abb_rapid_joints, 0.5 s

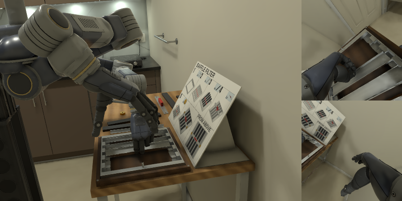R joints 7 113 76 104 -80 -111 -107, 330 -473 1136, 0 0 -100, 100 0 0, 96, tips 15 -12 123, 21 106 124, 4 106 125, -13 107 122, -28 104 102. L joints -3 70 -84 79 74 -67 -12, 381 -153 890, 2 21 -98, 3 98 21, 0, tips 15 -41 124, 23 -53 125, 6 -53 125, -10 -43 56, -22 -41 51. Torso joints 586. Base. Camera 317 -968 1370, 14 93 -34, 98 -17 -7
T_ROB_R: MoveAbsJ [7.0,112.8,76.2,104.4,-80.2,-110.6,-107.0], vmax, fine, tool0;
T_ROB_R: g_MoveTo 96.0;
T_ROB_R: Set_thumb [15.0,-12.1,123.1];
T_ROB_R: Set_index [21.1,105.7,124.2];
T_ROB_R: Set_middle [4.0,106.3,125.3];
T_ROB_R: Set_ring [-12.5,106.7,121.6];
T_ROB_R: Set_little [-28.1,104.4,102.2];
T_ROB_L: MoveAbsJ [-3.2,69.9,-83.9,78.7,73.6,-67.1,-12.4], vmax, fine, tool0;
T_ROB_L: g_MoveTo 0.0;
T_ROB_L: Set_thumb [14.8,-41.3,123.8];
T_ROB_L: Set_index [23.5,-53.4,124.5];
T_ROB_L: Set_middle [5.8,-53.1,125.1];
T_ROB_L: Set_ring [-9.9,-42.6,55.6];
T_ROB_L: Set_little [-21.7,-41.3,50.8];
Set_torso [586.3];
Set_base [0.0,0.0,0.0];

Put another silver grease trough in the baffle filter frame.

T_ROB_R: MoveAbsJ [7.1,112.8,76.4,104.3,-80.2,-110.5,-107.0], vmax, fine, tool0;
T_ROB_R: Set_thumb [14.9,-12.0,123.1];
T_ROB_L: MoveAbsJ [6.0,62.7,-83.3,85.2,71.8,-58.2,-17.9], vmax, fine, tool0;
T_ROB_L: Set_thumb [15.3,-55.8,117.8];
T_ROB_L: Set_index [21.8,-46.1,121.6];
T_ROB_L: Set_middle [5.5,-45.7,120.8];
T_ROB_L: Set_ring [-10.1,-42.8,55.2];
T_ROB_L: Set_little [-21.3,-41.3,50.9];
Set_base [-0.1,0.1,0.0];
